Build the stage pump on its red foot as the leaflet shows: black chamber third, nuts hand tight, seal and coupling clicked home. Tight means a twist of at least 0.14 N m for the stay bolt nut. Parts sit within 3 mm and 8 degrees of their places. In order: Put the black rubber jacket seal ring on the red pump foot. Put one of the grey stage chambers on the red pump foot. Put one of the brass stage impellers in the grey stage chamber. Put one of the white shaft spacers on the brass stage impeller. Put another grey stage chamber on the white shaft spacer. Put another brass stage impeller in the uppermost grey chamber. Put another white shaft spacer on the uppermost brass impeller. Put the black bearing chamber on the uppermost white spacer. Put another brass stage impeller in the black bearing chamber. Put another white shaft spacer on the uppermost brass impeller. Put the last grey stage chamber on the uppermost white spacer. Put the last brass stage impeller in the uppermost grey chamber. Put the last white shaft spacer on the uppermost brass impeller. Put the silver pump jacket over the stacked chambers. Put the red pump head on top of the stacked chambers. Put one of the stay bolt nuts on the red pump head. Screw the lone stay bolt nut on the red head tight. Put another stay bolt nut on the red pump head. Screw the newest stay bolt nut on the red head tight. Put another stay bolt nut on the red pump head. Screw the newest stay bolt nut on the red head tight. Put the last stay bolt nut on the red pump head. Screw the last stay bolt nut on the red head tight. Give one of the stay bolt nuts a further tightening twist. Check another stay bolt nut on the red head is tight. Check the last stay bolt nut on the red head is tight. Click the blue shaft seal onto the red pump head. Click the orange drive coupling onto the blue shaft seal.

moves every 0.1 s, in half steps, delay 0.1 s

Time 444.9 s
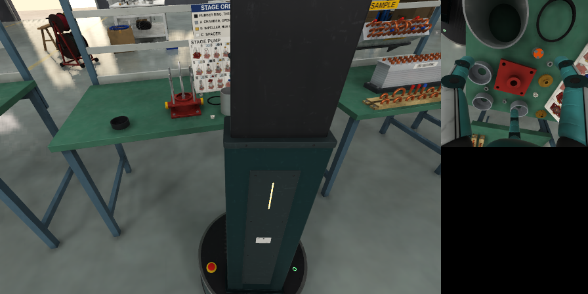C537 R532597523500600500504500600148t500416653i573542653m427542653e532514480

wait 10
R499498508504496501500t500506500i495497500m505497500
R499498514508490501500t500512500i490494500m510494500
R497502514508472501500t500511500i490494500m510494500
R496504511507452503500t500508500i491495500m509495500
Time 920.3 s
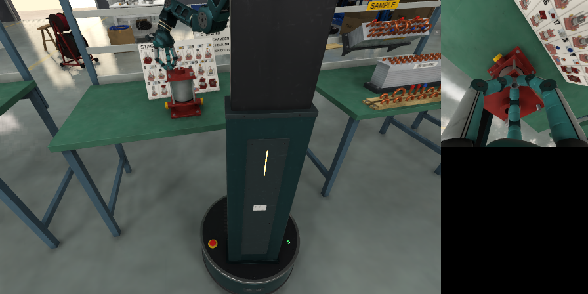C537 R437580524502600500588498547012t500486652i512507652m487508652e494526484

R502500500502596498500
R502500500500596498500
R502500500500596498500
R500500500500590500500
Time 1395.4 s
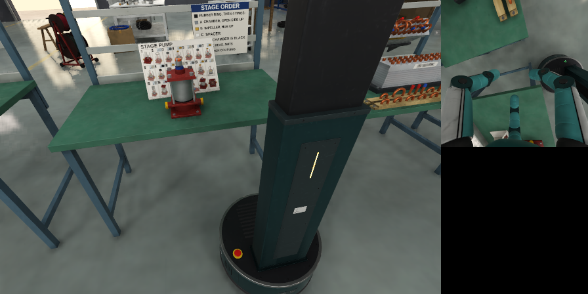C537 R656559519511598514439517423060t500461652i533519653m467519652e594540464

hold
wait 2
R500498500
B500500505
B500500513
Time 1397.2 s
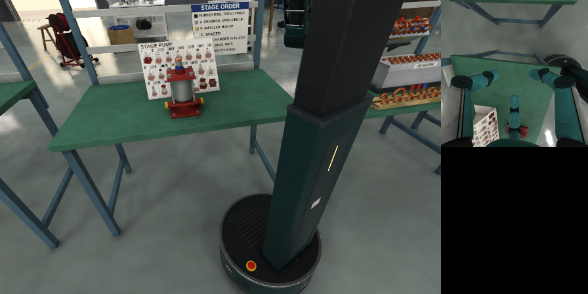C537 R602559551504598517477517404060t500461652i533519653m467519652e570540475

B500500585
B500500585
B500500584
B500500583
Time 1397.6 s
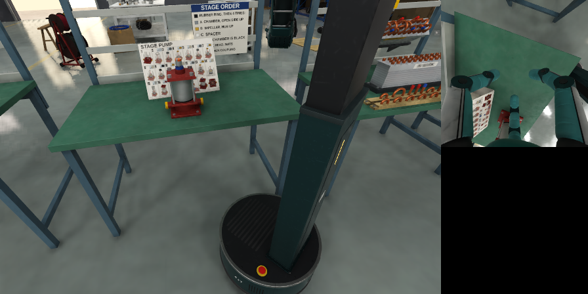C537 R567559558500598517501517402060t500461652i533519653m467519652e554540477

B500500580
B500500576
B500500571
B500500566
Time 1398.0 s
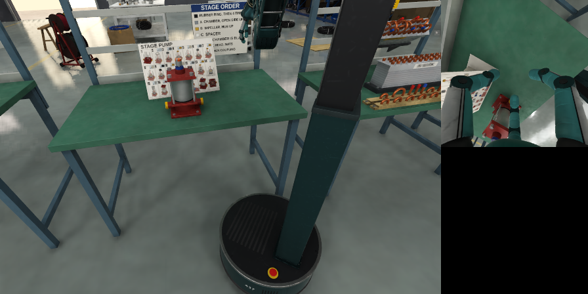C537 R533559557496598517524517405060t500461652i533519653m467519652e540540474

B500500560
R502500500 B500500553
B500500546
B500500538
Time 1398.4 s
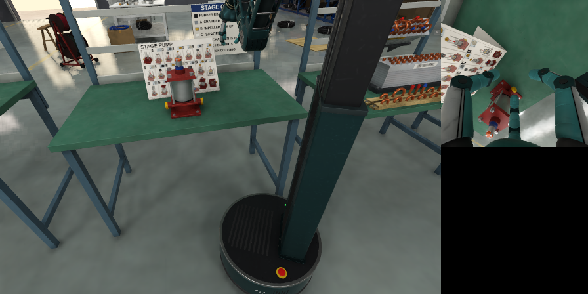C537 R508559550493598516541517410060t500461652i533519653m467519652e529540470

R502498500 B500500530
B500500521
R502500500 B500500513
R504500501 B501500504
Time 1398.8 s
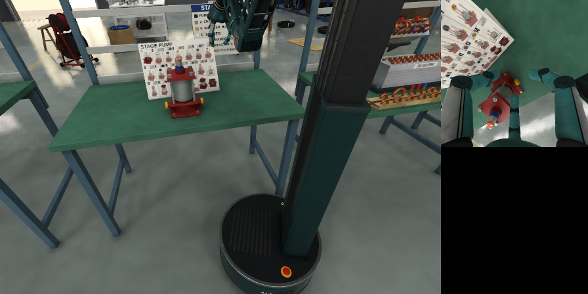C537 R496559545491598515549517415060t500461652i533519653m467519652e524540467

B506500498
B515500493
B526500489
B535499485
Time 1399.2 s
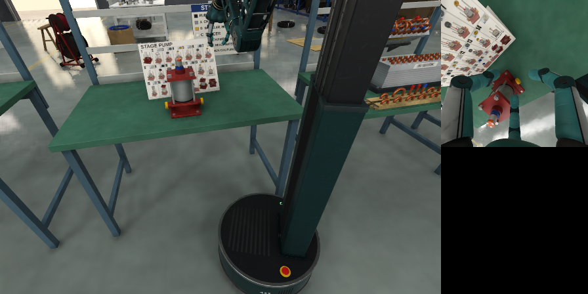C537 R495558545491598515549518415060t500461652i533519653m467519652e522540468

B544499481
B551499479
B558499477
B563498474
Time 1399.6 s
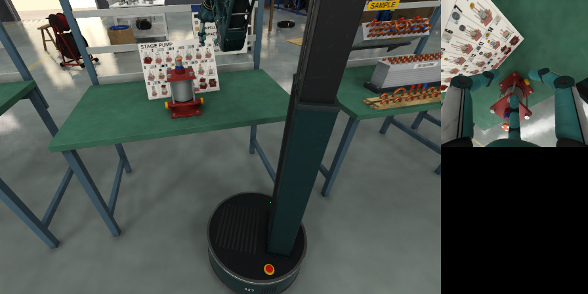C537 R483559552492598516545518412060t500461652i533519653m467519652e507540473

B567498472
B569498472
B571498472
B571498471
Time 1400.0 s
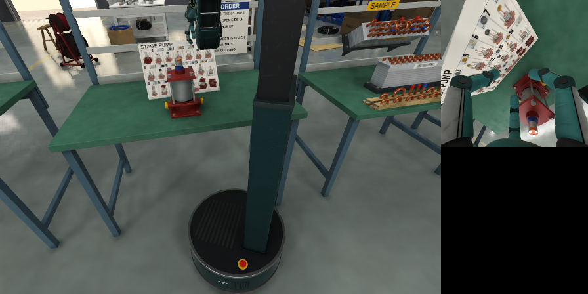C537 R468559563493598516538517409060t500461652i533519653m467519652e485540483

B569498472
B565498474
B561499476
B556499478
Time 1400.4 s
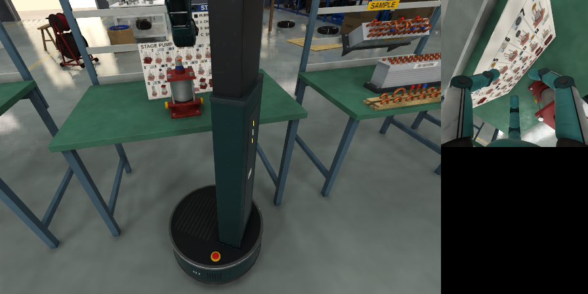C537 R451559577495598517530517406060t500461652i533519653m467519652e463540495

B549499479
B540499482
B532499487
B522500492
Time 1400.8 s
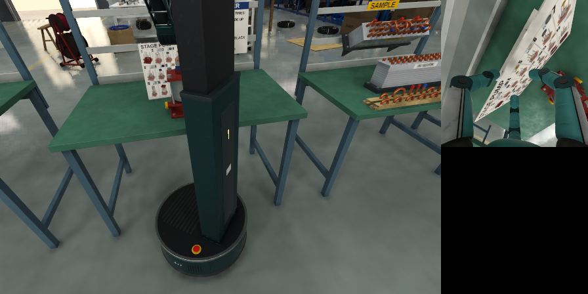C537 R441559588496599517524517404060t500461652i533519653m467519652e447540505

B513500496
hold
hold
hold
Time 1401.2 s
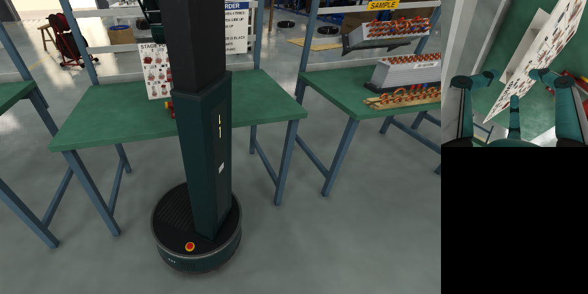C537 R437559591496599517523517404060t500461652i533519653m467519652e442540508

hold
hold
hold
hold
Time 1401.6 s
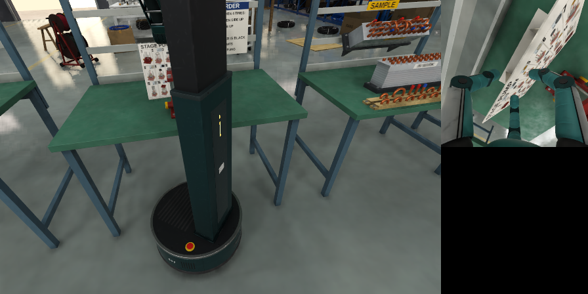C537 R438559591496598517522517404060t500461652i533519653m467519652e442540508

hold
R502512498
R502526498
R503536496
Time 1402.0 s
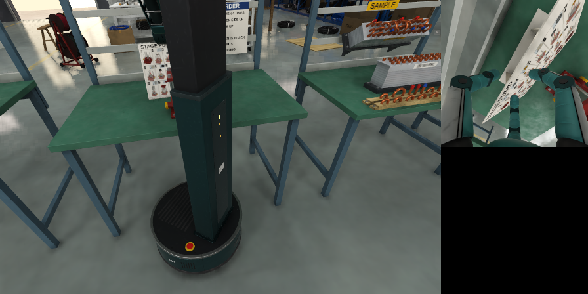C537 R438559591496598517522518404060t500461652i533519653m467519652e442540508

R500538498
R500536498
R500528500
R500516500
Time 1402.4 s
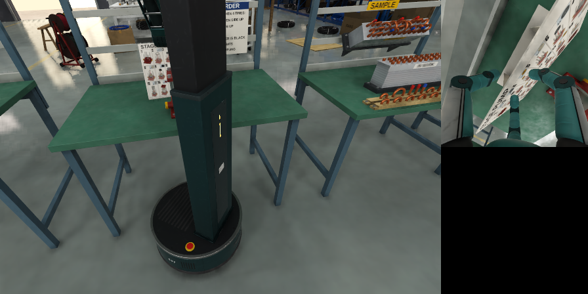C537 R438567590496599517522517404060t500461652i533519653m467519652e442543505

hold
hold
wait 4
R500498498
hold
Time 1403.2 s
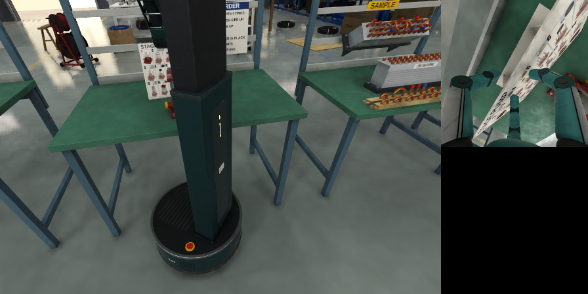C537 R438569590496598517522517404060t500461652i533519653m467519652e442543504

hold
hold
Rt500505500i495497500m504497500
hold
Rt500505500m504497500
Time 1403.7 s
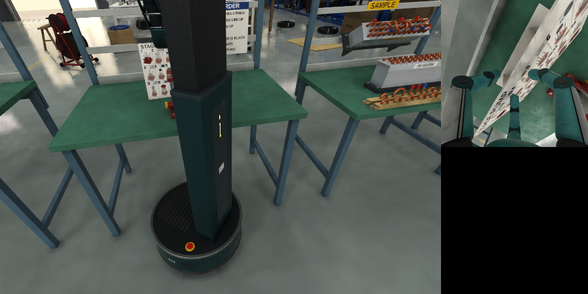C537 R438569590496598517522517404055t500464652i531518653m469518652e442543504

Rt500505500i495497500m504497500
Rt500505500m504498500
Rt500505500i495497500m504497500
Rt500505500i495497500m504498500
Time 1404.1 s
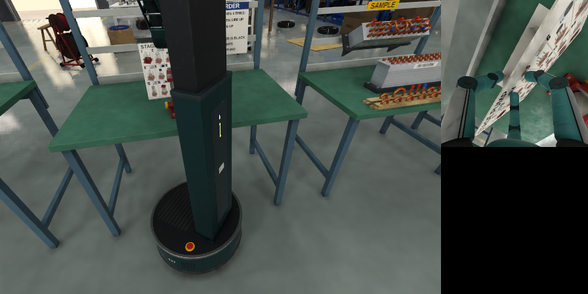C537 R438569590496598517522517404043t500470652i525515653m474515652e442543504

Rt500505500i495497500m504498500
Rt500505500i495497500m504497500
Rt500505500i495497500m504497500
Rt500505500i495497500m504497500
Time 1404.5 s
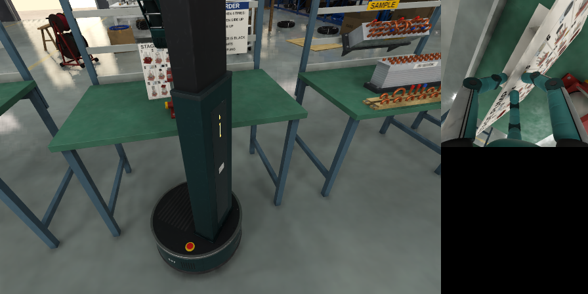C537 R438569590496598517522517404030t500477652i519511653m479512653e442543504

Rt500505500i495497500m504497500
Rt500505500i495497500m504497500
Rt500500499i495497500m505497500
Rt500499499i494497499m505497500
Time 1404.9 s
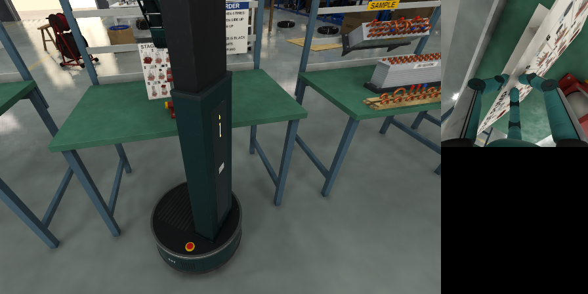C537 R438569590496598517522517404020t500481653i515509653m484509653e442543504

Ri493496499m505497500
Ri493496499m505497500
Rt500501500i494496499m505497500
Rt500501500i493496499m505497500
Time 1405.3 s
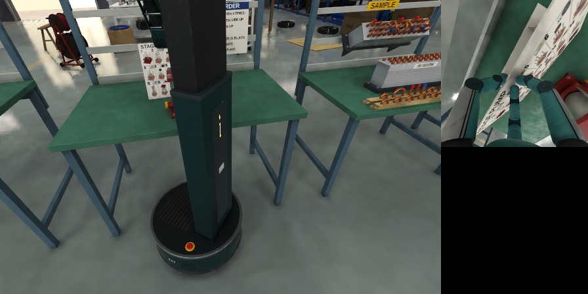C537 R438569590496599517522517404014t500478653i510506654m490506653e442543504

Rm505497500
Rt500504498i495497497m503498498
Rt500509496i491495493m508496494
R500502502t500513495i486492490m512493491
Rt500513494i485492490m513493491
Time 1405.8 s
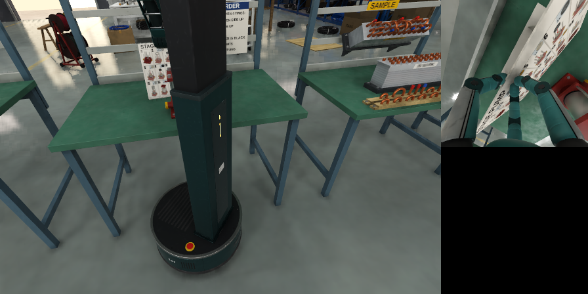C537 R438569590496599517522517404009t500478653i507504653m493504652e442543504

hold
hold
R514500503
R529500508
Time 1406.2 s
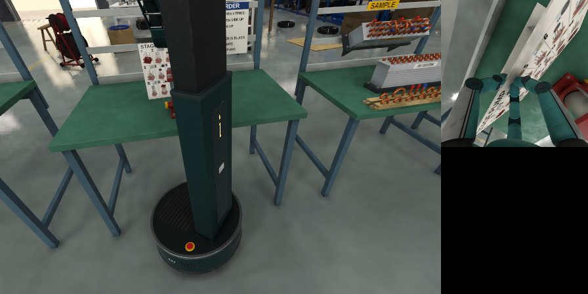C537 R438569590496599516522517404007t500478652i506504652m495503651e442543504

R543500510
R551500512
R555500512
R555500512
